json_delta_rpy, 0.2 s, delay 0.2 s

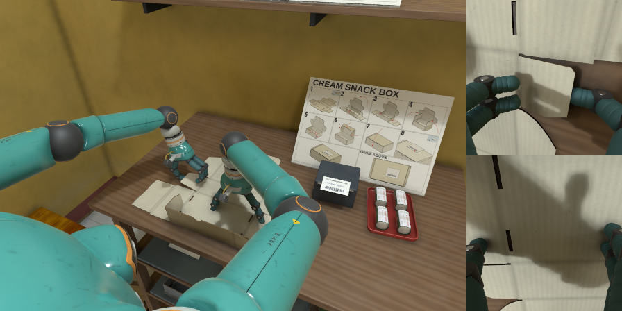R 540 -59 16, 0 0 -100, 0 100 0, 126, tips 0 -75 146, 12 74 146, -12 74 147. L 614 138 10, -3 -28 -96, 1 96 -28, 48, tips 0 33 130, 12 -32 130, -12 -32 130. Base. Camera -14 -330 676, 72 36 -59, 42 -91 -4

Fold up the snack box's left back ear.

{"right": {"grip": 0.93}, "left": {"position": {"x": -0.5, "y": -3.5, "z": 1.9}}}
